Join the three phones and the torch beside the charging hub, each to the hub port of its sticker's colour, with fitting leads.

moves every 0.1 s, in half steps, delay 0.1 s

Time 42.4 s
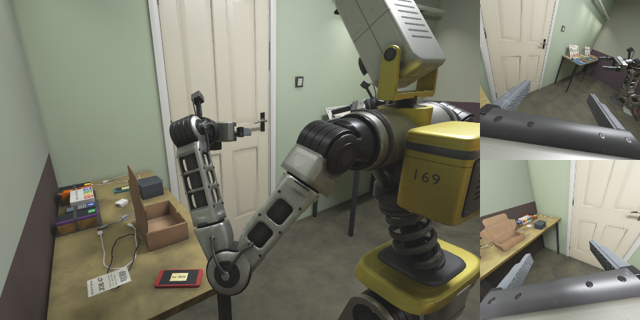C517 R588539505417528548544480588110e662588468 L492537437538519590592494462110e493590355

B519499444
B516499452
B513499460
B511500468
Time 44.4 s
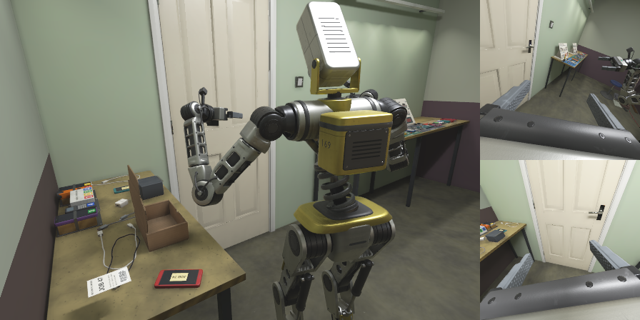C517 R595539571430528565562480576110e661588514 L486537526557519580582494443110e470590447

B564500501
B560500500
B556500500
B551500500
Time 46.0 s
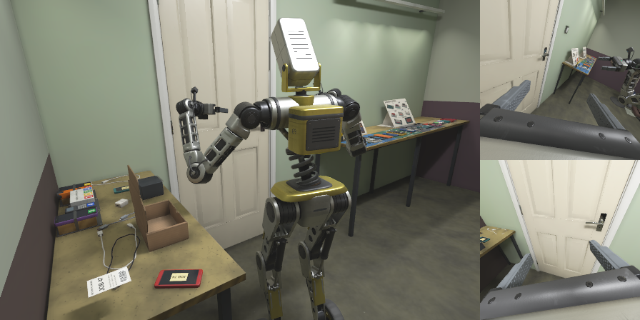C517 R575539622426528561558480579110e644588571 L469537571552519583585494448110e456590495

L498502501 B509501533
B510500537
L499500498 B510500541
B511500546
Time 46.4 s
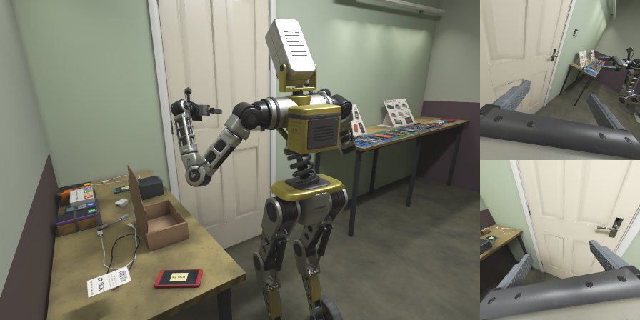C517 R561539627420528553549480585110e635588583 L460537565543519588590494457110e456590488

B512501550
B514501553
B515501557
B515501561
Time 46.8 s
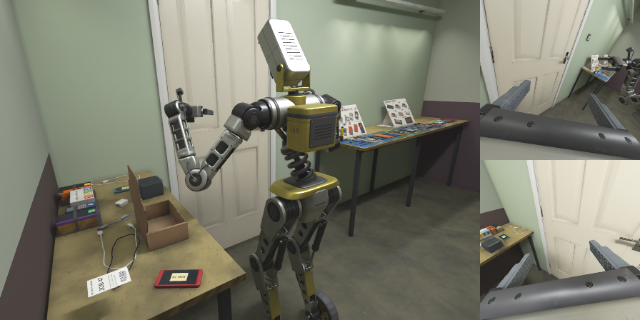C517 R539539630413528540535480591110e620588598 L450537553529519594596494472110e457590477

B515501564
B516501567
B518501570
R498500501 L500500500 B519501572
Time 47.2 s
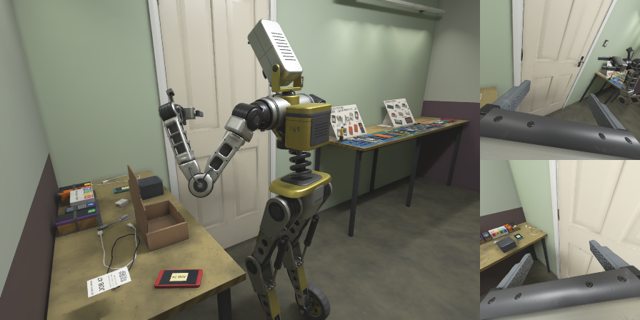C517 R511539630407528521516480597110e598588614 L440537536509519598599494492110e462590464

B519501574
B519501577
B519502579
B520502581
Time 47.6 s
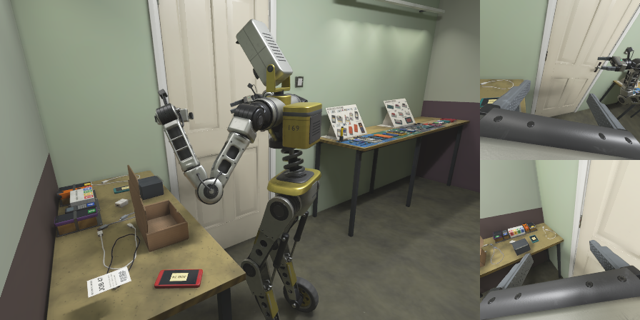C517 R480539622404528499493480598110e568588627 L432537515487519597599494515110e470590450

B521501582
B521501583
L500500500 B521502584
B521502585
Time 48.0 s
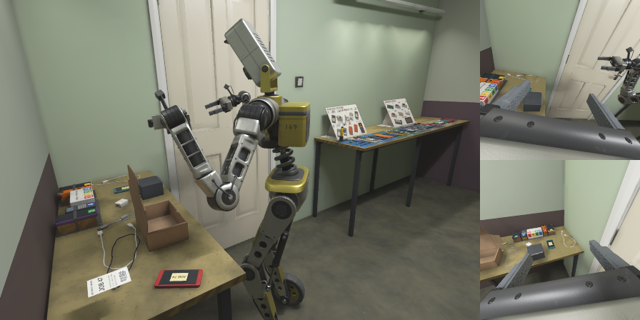C517 R448539606407528475469480593110e533588633 L429537490462519591592494539110e483590437

B521502585
B521502584
B521501584
B521501584
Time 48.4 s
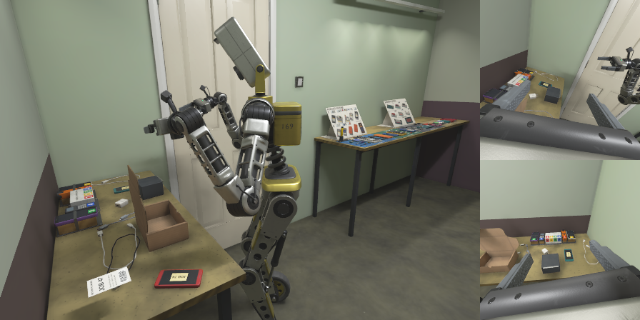C517 R422539581417528452446480581110e496588630 L434537464440519578578494562110e499590427

R502500499 B521502584
B520502582
B520502581
B520501579
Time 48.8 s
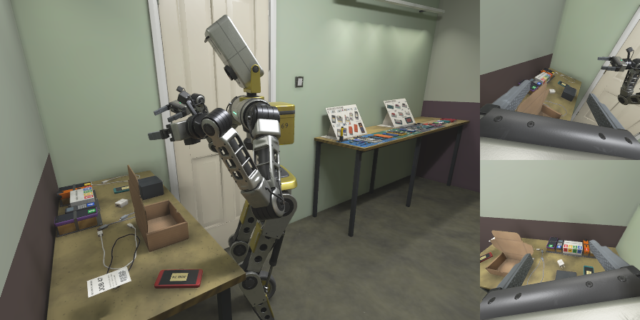C517 R403539551432528432426480565110e462588617 L444537441422519560560494580110e517590422

B520501578
B519501575
B518501573
B517501570
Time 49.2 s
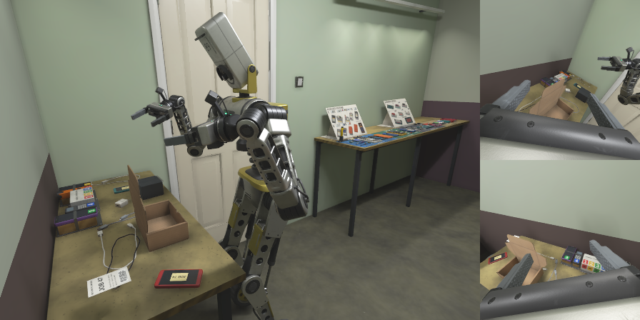C517 R392539520450528418413480546110e434588598 L458537423410519540539494592110e534590421

B517501568
B516501565
B515501561
B515501558
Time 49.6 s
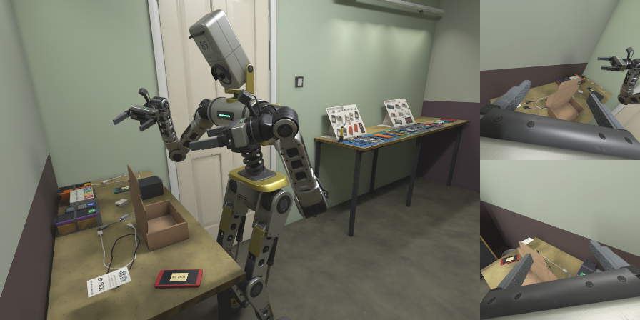C517 R390539492468528409406480527110e414588576 L474537410404519520519494598110e549590425

B514501554
R498500501 B513501551
L498500501 B511501547
B510500542
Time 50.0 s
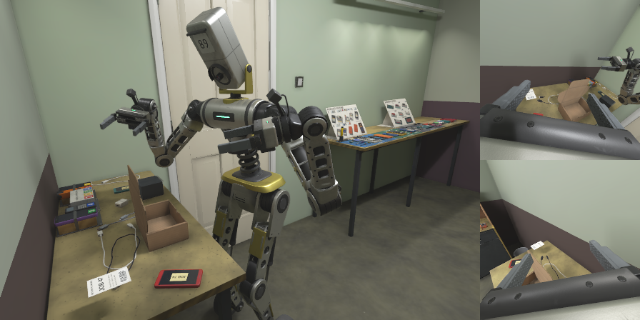C517 R392539469484528406403480511110e402588556 L489537403402519504503494600110e561590429

B510500538
B509500534
R500500500 B507500529
B506500524
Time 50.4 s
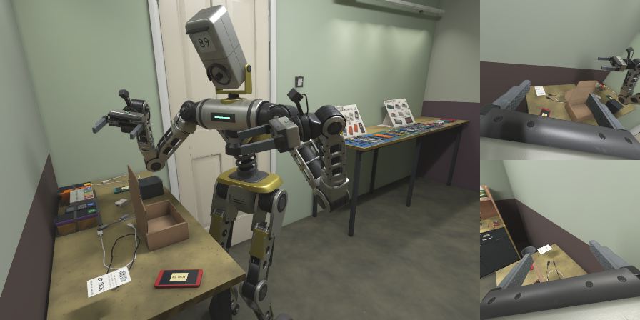C517 R395539454495528404402480500110e395588540 L499537399402519493492494599110e568590434

B505500520
B504500516
R499500503 L498500501 B503500511
B501500505
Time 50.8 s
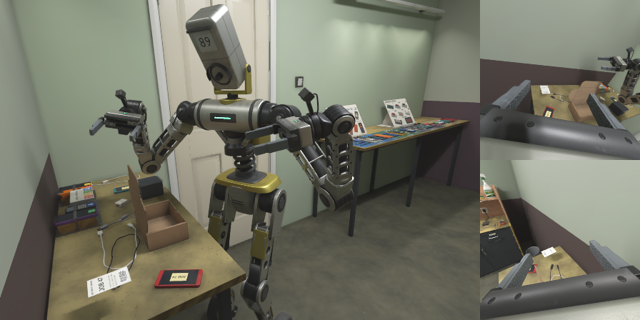C517 R398539446500528404402480494110e392588531 L505537397403519487486494599110e572590436

hold
hold
hold
hold
L477510502500502494488
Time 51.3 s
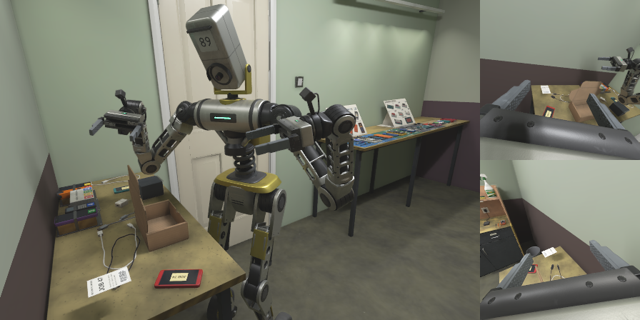C517 R398539446501528404402480494110e392588531 L505537398403519487486494599110e572590437

L451524505501506485464
L424536508502510476500
L406546510500512470473
L398550517499512466500e484456438
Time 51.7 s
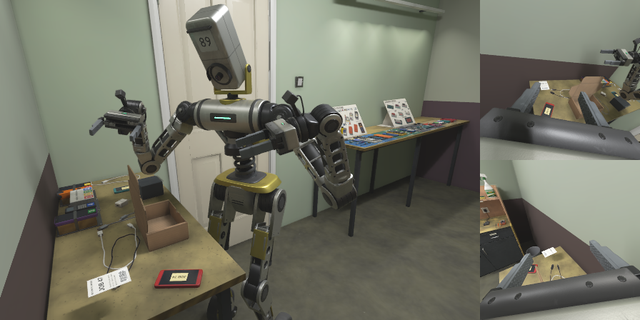C517 R398539446500528404402480494110e392588531 L495542398405530491489494599074e573586432

L397552526500508464495e460456429
L401552539501504461500e441460430
L408552552501500460500e417466434
L415548564501496460500e393474442
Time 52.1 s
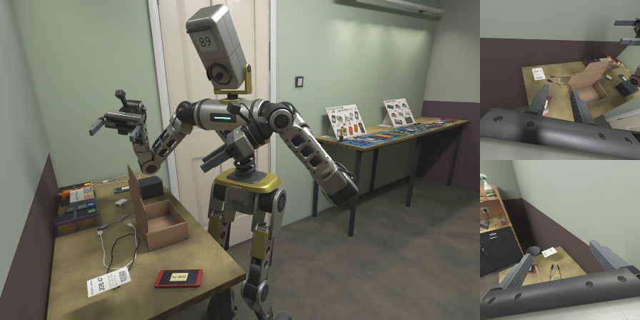C517 R398539446500528404402480494110e392588531 L472553404416555498495496600042e565576418

L422548574501490460500e376478455
L427552577501486461500
L433556575501484468500e388476482
L442570569502482476500e415490498
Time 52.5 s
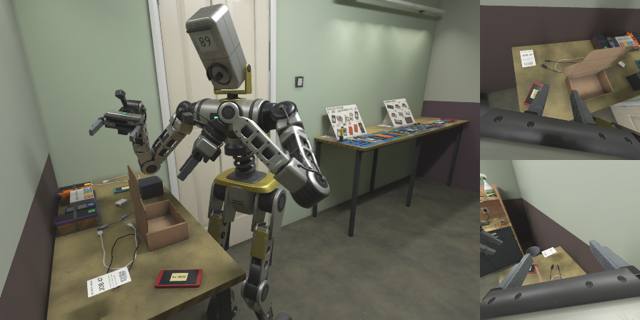C517 R398539446500528404402480494110e392588531 L454565419437577494487498599042e540571408

L449586560502476487500e441502506
L460598548501472497500e466524518
L469604539498470505500
L475606532497470510500
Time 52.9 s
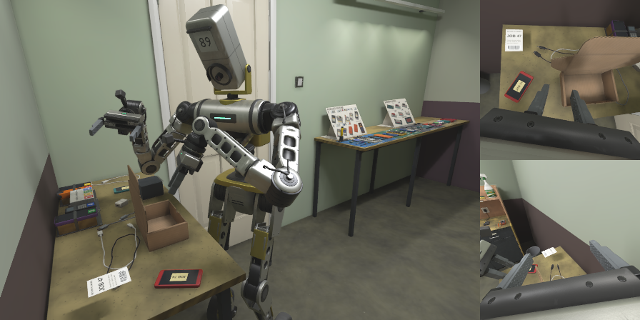C517 R398539446501528404402480494110e392588530 L443583432448584484470500595042e525572409

L480598526495472510500e500546536
L485574518494478508500e498520518
L491548512496486508500e495502504
L496524506e497498499
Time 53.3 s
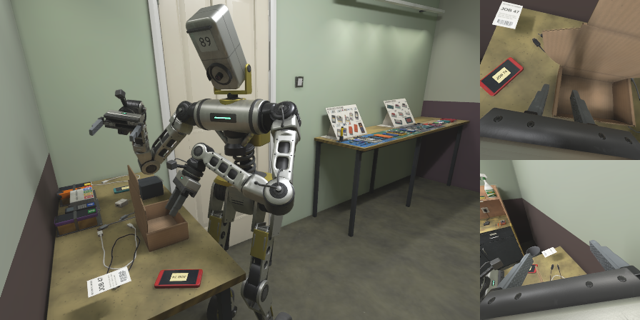C517 R398539446501528404402480493110e392588531 L438604438448580470451500587042e524581416

L498506501500498500500
hold
hold
L495518493
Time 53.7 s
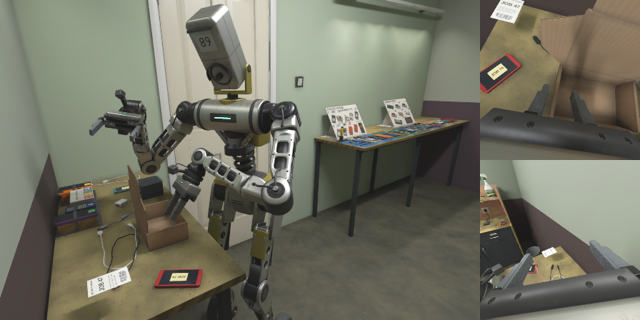C517 R398539446501528404402480493110e392588531 L437607439447579468448500585042e523581416

L490538489
L485550488e508506504
L485552486e501494496
L487548488e496486489
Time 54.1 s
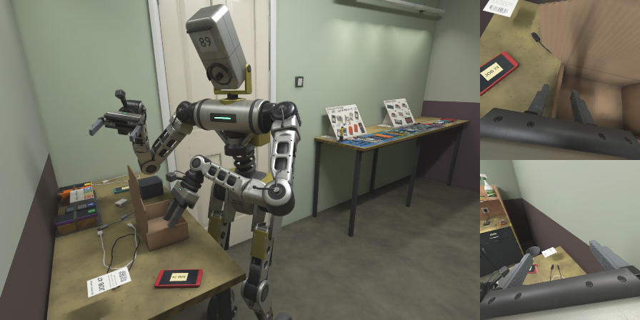C517 R398539446501528404402480493110e392588531 L435614437448579468448500585042e524582417

L488536491e494486489
L494518496e496492495
L497504499e499496498
hold
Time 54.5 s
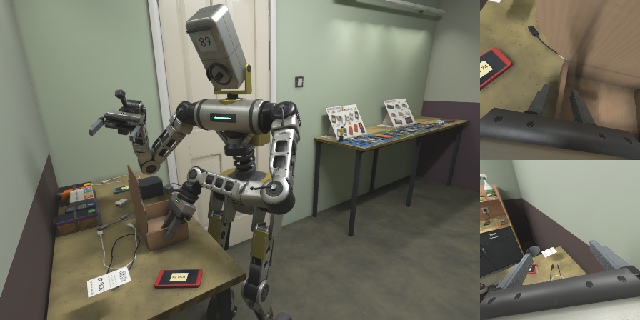C517 R398539446501528404402480493110e392588531 L433621435448579468448500585042e523580415

L500500500500498500467
hold
hold
hold
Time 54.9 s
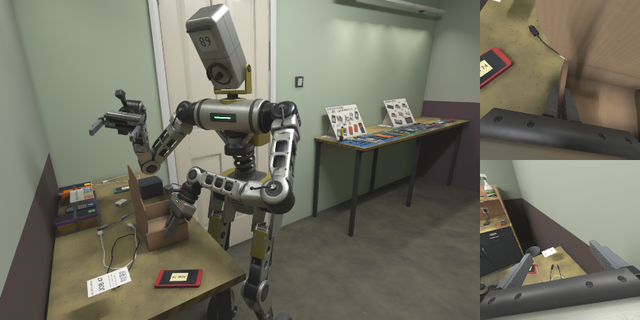C517 R398539446501528404402480494110e392588531 L433622435448579468447500585009e523580415

hold
hold
L501500502500508500500
L501500504500514500500
L501500504500518500500
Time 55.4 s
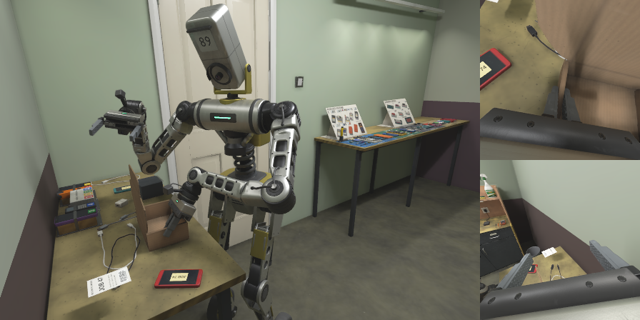C517 R398539446501528404402480493110e392588531 L433622435447579470451500587009e524579415

L501498502500518500500
L501498502500518500500
L501498504501518502500
L501500504500518500500
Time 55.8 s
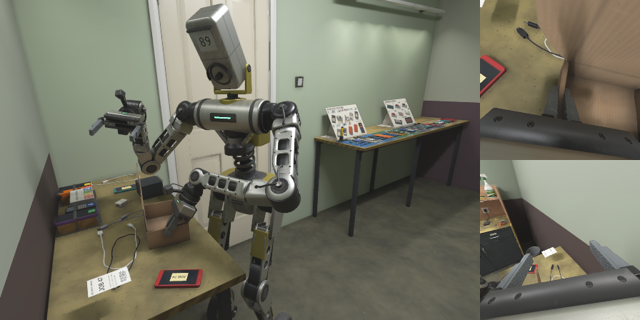C517 R398539446501528404402480493110e392588531 L433621436443579477463500593009e527577412

L501500504500516500500
L501500502500516500500
L501498504500514500500
L501500502500508500500
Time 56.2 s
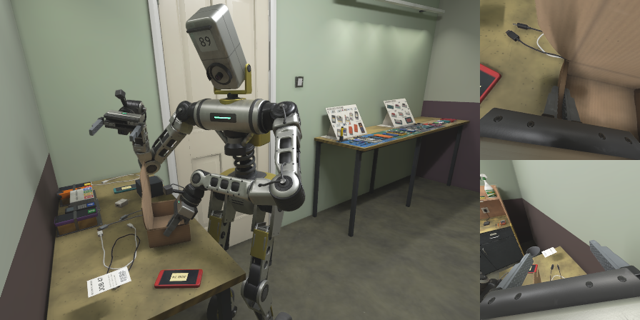C517 R398539446501528404402480493110e392588531 L433621437440579485475500597009e529575410

hold
L500500500
hold
R497500499502500499480 L500500500500500500537
R478506493510498499500
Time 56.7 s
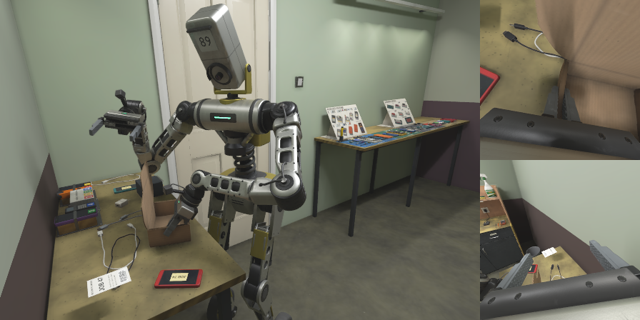C517 R398539446501529404402480493110e392588531 L433621437440579486477500597009e530574410

R456514484522498496460 L500496500
R430524476537500496460 L507480502
R414538473549502493460 L518460502e509478484
R419562480550516491460 L527444499
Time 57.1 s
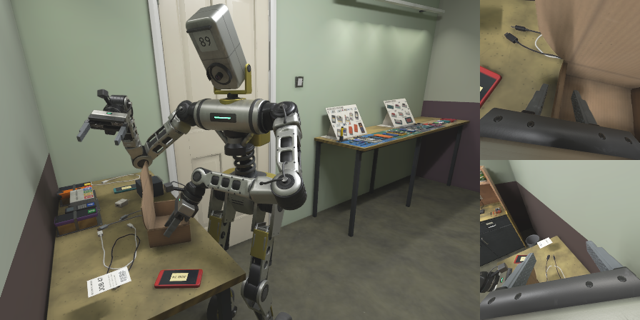C517 R386543442502548412402485489083e385580529 L435618437440579486477500597046e530573409

R437588490545530490460 L538436493499500503500
R463606503536542489468e506510504 L556442474499500509500
R481614513526548491500e521534518 L572454451498500513500
R489616523516546492500e530544536 L580462438496500514500
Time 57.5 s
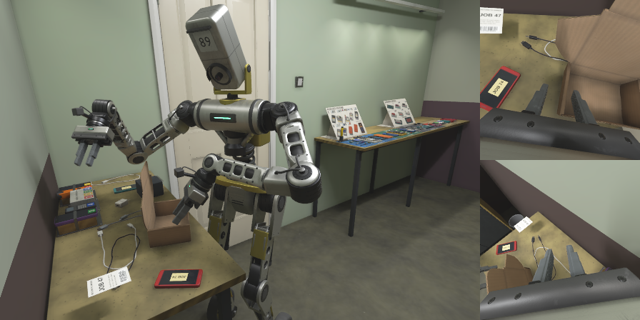C517 R374564441489573433401494510026e381574527 L445605433437576485477500597046e539567405

R489614534509540495500e536546553 L582466437497500516500
R483608542503534497500e543542568 L577470441497500516500
R479602548499528496500e546536577 L571472443496500514500
R474600554495524498500e553532583 L554480455497500510500
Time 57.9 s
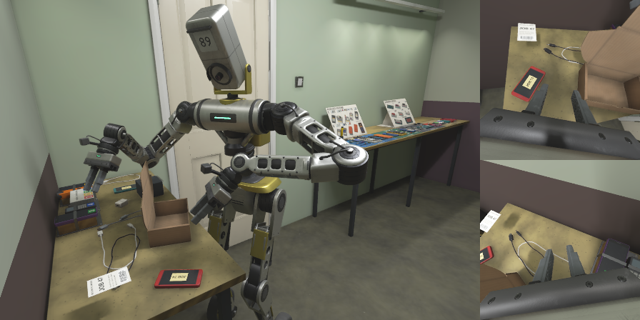C517 R371588448474578443408497538026e388584538 L463598420428568484477500597046e568556408

R471598555494520500500e558528579 L535488473498500507500
R474594552494518502500 L516494486
R477586548496518501500
R482566538496514499500
